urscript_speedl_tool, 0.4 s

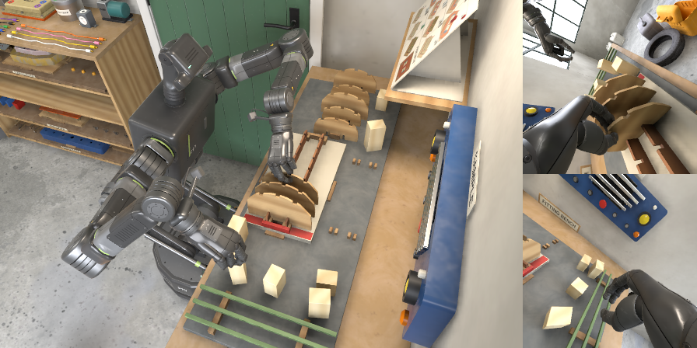R -137 830 463, 3 100 -1, 93 -3 -37, 16, tips 15 32 124, 24 62 125, 7 62 125, -10 40 66, -21 39 60. L 9 934 780, 37 91 -20, 41 4 91, 5, tips 15 -36 124, 23 -56 125, 6 -56 125, -10 -43 56, -22 -42 51. Base. Camera 1071, -6 76 65, 100 8 0

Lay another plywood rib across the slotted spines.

speedl(in_tool([0.000, 0.000, 0.000, 0.00, 0.00, 0.00]), a=5) # right
rq_move(215) # right
set_thumb([0.000, 0.000, 0.000]) # right
set_index([0.000, 0.000, 0.000]) # right
set_middle([0.000, 0.000, 0.000]) # right
set_ring([0.000, 0.000, 0.000]) # right
set_little([0.000, 0.000, 0.000]) # right
speedl(in_tool([-0.033, 0.015, -0.065, 0.00, 0.00, 0.00]), a=5) # left
rq_move(217) # left
set_thumb([0.000, 0.007, 0.000]) # left
set_index([0.000, -0.012, 0.000]) # left
set_middle([0.000, -0.016, 0.000]) # left
set_ring([0.000, 0.005, 0.011]) # left
set_little([-0.001, 0.002, 0.009]) # left
set_base([0.000, 0.000, 0.000])
